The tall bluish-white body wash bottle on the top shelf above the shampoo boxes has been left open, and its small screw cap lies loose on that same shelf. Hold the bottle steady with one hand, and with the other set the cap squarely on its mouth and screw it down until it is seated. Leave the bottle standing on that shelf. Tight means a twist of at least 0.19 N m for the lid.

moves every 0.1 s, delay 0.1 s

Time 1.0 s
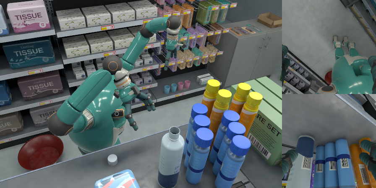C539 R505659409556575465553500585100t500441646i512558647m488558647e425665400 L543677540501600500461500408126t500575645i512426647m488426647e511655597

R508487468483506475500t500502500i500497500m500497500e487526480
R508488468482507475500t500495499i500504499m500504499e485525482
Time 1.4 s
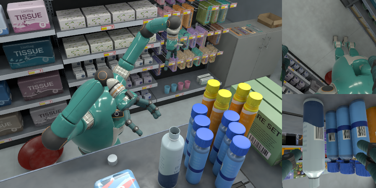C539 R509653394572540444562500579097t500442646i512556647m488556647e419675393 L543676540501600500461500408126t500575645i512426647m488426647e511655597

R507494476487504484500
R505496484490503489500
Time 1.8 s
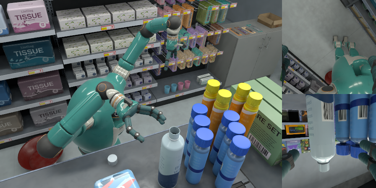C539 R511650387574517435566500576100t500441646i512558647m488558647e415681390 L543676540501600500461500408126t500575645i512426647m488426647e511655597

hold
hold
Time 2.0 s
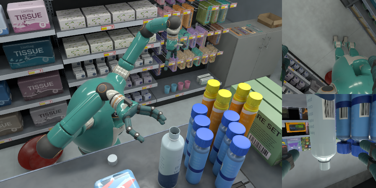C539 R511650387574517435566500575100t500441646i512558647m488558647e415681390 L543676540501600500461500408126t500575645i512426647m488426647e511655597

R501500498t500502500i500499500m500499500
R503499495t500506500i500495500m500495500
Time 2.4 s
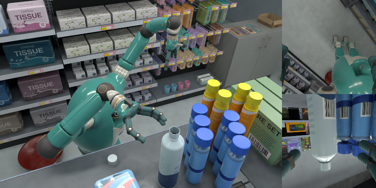C539 R512649384574517435566500575092t500446646i512554646m488554646e416681390 L543676540501600500461500408126t500575645i512426647m488426647e511655597

R514497473i500495500m500495500
R520499472i500495500m500495500
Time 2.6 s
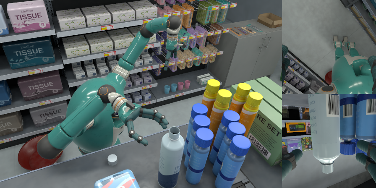C539 R515649379574517435566500575088t500447646i512552646m488552646e417681390 L543676540501600500461500408126t500575645i512426647m488426647e511655597

R523502474t500502500i500495500m500495500
R522504479t500503500i500495500m500495500
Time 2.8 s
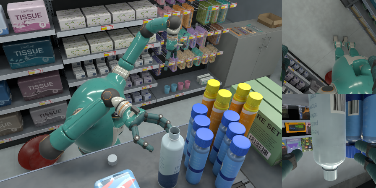C539 R520649373574518435566500575085t500447646i512549646m488549646e419681389 L543676540501600500461500408126t500575645i512426647m488426647e511655597

R519505483t500504500i500495500m500495500
R513504488t500504500i500495500m500495500e505498501
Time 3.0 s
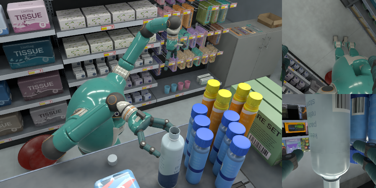C539 R524650369574518435566500575080t500449646i512546646m488546646e421681389 L543676540501600500461500408126t500575645i512426647m488426647e511655597

R508502492t500504500i500495500m500495500
R504500497t500504500i500499500m500495500
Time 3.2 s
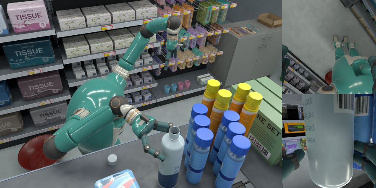C539 R526651367574518435566500575075t500452646i512544646m488543646e422681390 L543677540501600500461501408126t500575645i512426647m488426647e511655597

Rm500495500
Rt500503500i500501500m500499500
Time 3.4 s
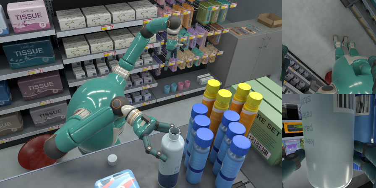C539 R526650367574517435566500576072t500454646i512543646m488541646e422681390 L543676540501600500461500408126t500575645i512426647m488426647e511655597

Rt500504500
Rt500504500m500501500
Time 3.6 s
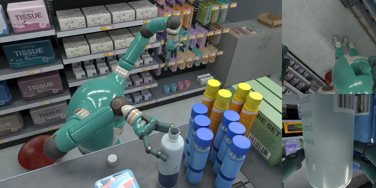C539 R526650367574517435566500576070t500456646i512544646m488542646e422681390 L543676540501600500461500408126t500575645i512426647m488426647e511655597

Rt500505500
Rt500505500
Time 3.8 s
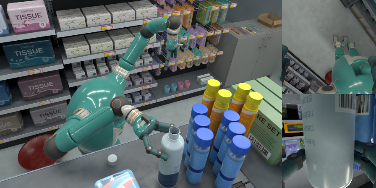C539 R526650367574517435566500576069t500458646i512544646m488543646e422681390 L543676540501600500461500408126t500575645i512426647m488426647e511655597

Rt500505500
Rt500507499i500492500m500492500
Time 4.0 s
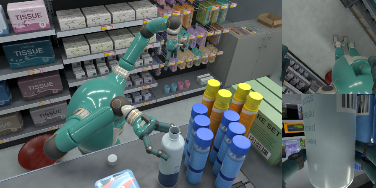C539 R526651367574517435566500575067t500460646i512545646m488544646e422681390 L543676540501600500461500408126t500575645i512426647m488426647e511655597

Rt500516497i500484499m500484499
Rt500523494i500478497m500478497
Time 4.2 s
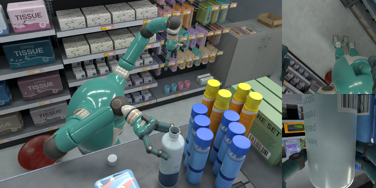C539 R526650367574517435566500575065t500461646i512543647m488542647e422681390 L543676540501600500461500408126t500575645i512426647m488426647e511655597

hold
Rt500525494i500478497m500478497
hold
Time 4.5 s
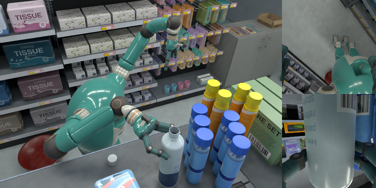C539 R526651367574517435566500575062t500462645i512542646m488541646e422681390 L543676540501600500461500408126t500575645i512426647m488426647e511655597

R499499499 Lt500496500i500504500m500504500
R500496499 L497500496499503498500t500488500i500512500m500512500
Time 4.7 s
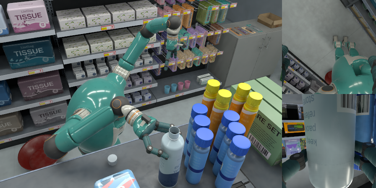C539 R526650367574517435566500575062t500462645i512541646m488540647e422681390 L543676540501600500461500408126t500575645i512426647m488426647e511655597

R500491500 L494500492497506494500t500488500i500512500m500512500e500503506
R498483505500499499500 L489500486493511488500t500492500i500506500m500506500e504508512
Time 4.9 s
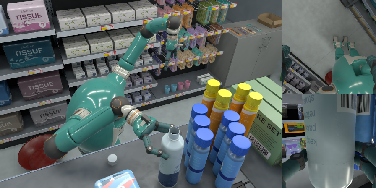C539 R527650367574518435566500575062t500462645i512541646m488540647e423680390 L542677538503600499458501409116t500567646i512434647m488434647e511656598

R496478512500497499500 L485501480490516484500t500495502i500504501m500504501e507513517
R492482525500495500500 L481501476486520481500t500503500i500502500m500502500e509517519
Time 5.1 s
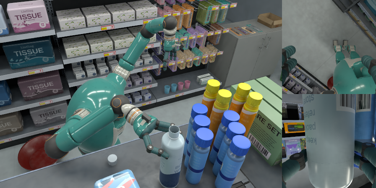C539 R526647368575518436565500576062t500462645i512541647m488540647e423679391 L540677534513599493450500413107t500562646i512438647m488438647e513658601

R488491537500492500500 L480502474483523480500t500500499e511521520
R486498545500490500500 L481502473481523480500t500499498i500501499m500501499e510523521
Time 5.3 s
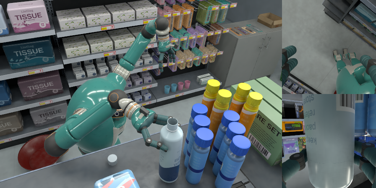C539 R524644374578518439562500579062t500462645i512541647m488540647e422678391 L536677529525595479437500423106t500563647i512440647m488440647e515663605

R485498548500490500500 L480501473479523482500t500491501i500506501m500506501e508524522
R484499550500489500500 L480502473478523484500t500479501i500516501m500516501
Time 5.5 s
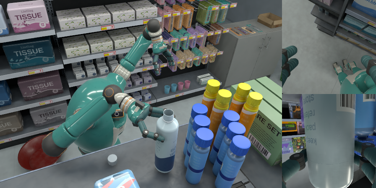C539 R521643384582517446555500583062t500462645i512541647m488540647e419678391 L532677522534586461424500435104t500561645i512441647m488441647e516668610

R484499550500489500500 L482503473477523486500t500501500i500499500m500499500
R484500550500489500500 L482503472475523488500t500507499
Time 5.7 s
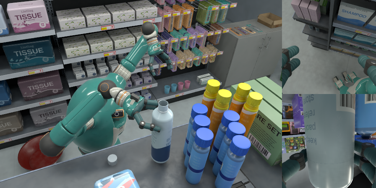C539 R518643395586517452548500588062t500462645i512541647m488540647e417679391 L528677516535574443414500449084t500550647i512449648m488449648e517673615

R485500549500489500500 L483503470474524490500
R485500549501489500500 L483503469474524493500i500496499
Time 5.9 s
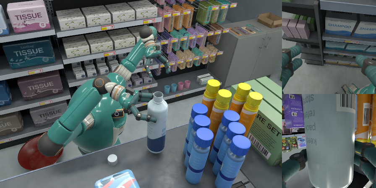C539 R514644406590517459541500591062t500462645i512541647m488540647e416678391 L524677509529559425407500464099t500559646i512443647m488443647e516678621

R485500549501489501500 L483502467473524495500
R485500550500489501500 L482502464472524497500
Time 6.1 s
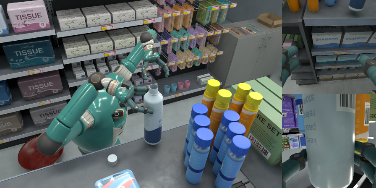C539 R511644416593517467534500594062t500462645i512541647m488540647e416677392 L520678502517542411402500481103t500560646i512441647m488441647e517683623

R485499549500489500500e507495502 L483501460473523500500
R486500545500489500500 L484499453476520502500e528498470
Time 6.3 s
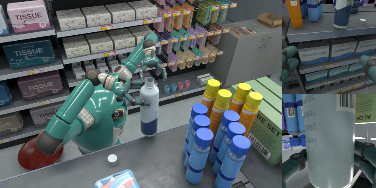C539 R508644428595517474526500597062t500462645i512541647m488540647e417676393 L515677494501523403400501499103t500561646i512440647m488441647e521685621

R489501538501491500500 L485496448480516503500
R491499527500494500500 L486493453488510502500
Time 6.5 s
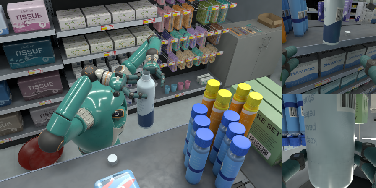C539 R505644437597517482518500598062t500462645i512541647m488540647e418675394 L512677483487507401401500513103t500561646i512440647m488441647e527682612

R494499515500496500500 L491494463e498463464
R496498509 L495493470499499500500e489462471
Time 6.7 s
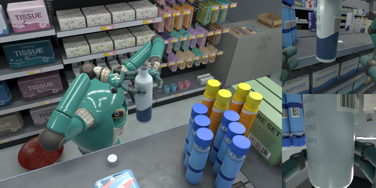C539 R504644442597517485515500599062t500462645i512541647m488540647e418674394 L509675473481500402402500519103t500561646i512440647m488441647e527675604

R498499505500499500500 L497494476e491473475
L498496483e494483482
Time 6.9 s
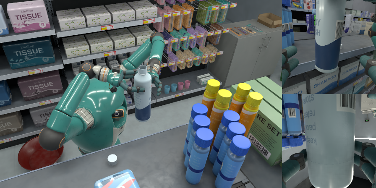C539 R503644444598517487514500599062t500462645i512541647m488540647e418673394 L507674467481500402402500519103t500561646i512440647m488441647e525669598

L500499492500500500500e498493491
hold
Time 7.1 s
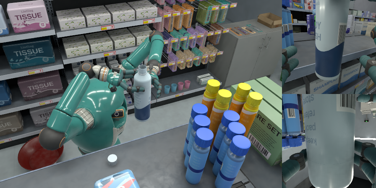C539 R503645444598518487513500599062t500462645i512541647m488540647e419673394 L507673464482500402402500518103t500561646i512440647m488441647e525667596

hold
hold
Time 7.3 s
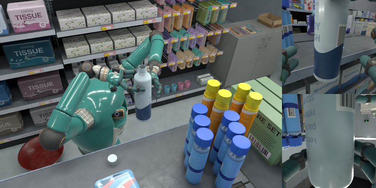C539 R503644444598517487513500599062t500462645i512541647m488540647e418673394 L507673464481500402402500519103t500561646i512440647m488441647e525667596

L499500495t500494500i500505500m500504500
L498500489
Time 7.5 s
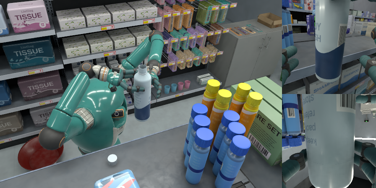C539 R503644444598517487513500599062t500462645i512541647m488540647e418673394 L507673464482500402402500518103t500560646i512441647m488441647e525666595

L495499479i500505500
L494499471i500505500m500504500
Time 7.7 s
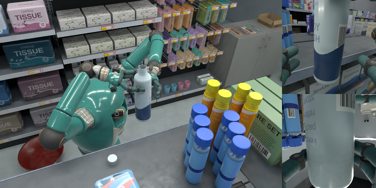C539 R503644444598517487513500599062t500462645i512541647m488540647e418673394 L507673461481500402402500519095t500556646i512444647m488444647e524663591

L493499467i500505500m500504500
L494499467t500499500i500505500m500504500
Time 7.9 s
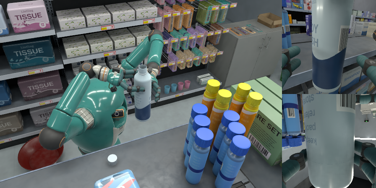C539 R503644444598517487513500599062t500462645i512541647m488540647e418673394 L505673454481500402402500519092t500555646i512447647m488446647e523660583

L495499470t500497500i500505500m500504500
L495500474t500497500i500505500m500504500
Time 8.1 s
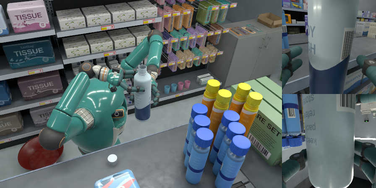C539 R503644444598517487513500599062t500462645i512541647m488540647e418673394 L504673447481500402402500519089t500554646i512450647m488448647e522658576

L495500477t500496500i500505500m500504500
L495500480t500497500i500505500m500504500
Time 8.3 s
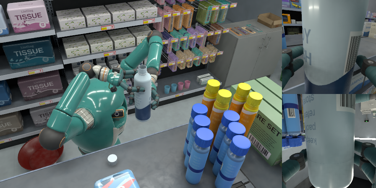C539 R503644444598517487513500599062t500462645i512541647m488540647e418673394 L503673441481500402402500519084t500552646i512453647m488450647e521656571

L497499485t500497500i500505500m500504500
L498500491t500497500i500505500m500504500
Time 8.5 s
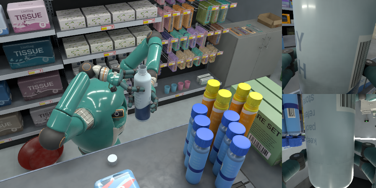C539 R503644444598517487513500599062t500462645i512541647m488540647e418673394 L502673437481500402402500519079t500550646i512456647m488453647e520656567

L499500497t500496500i500505500m500505500
Lt500496500i500505500
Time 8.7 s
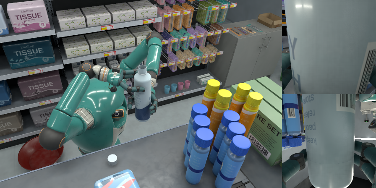C539 R503644444598517487513500599062t500462645i512541647m488540647e418673394 L502673435481500402402500519075t500549646i512458647m488455647e520655566

Lt500496500i500505500m500505500
L500500500t500496500i500505500m500505500
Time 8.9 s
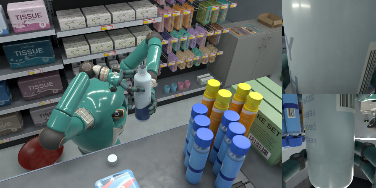C539 R503644444598517487513500599062t500462645i512541647m488540647e418673394 L502673435481500402402500519070t500546646i512461647m488457647e520655566

Lt500496500i500505500m500505500
Lt500495500i500505500m500505500
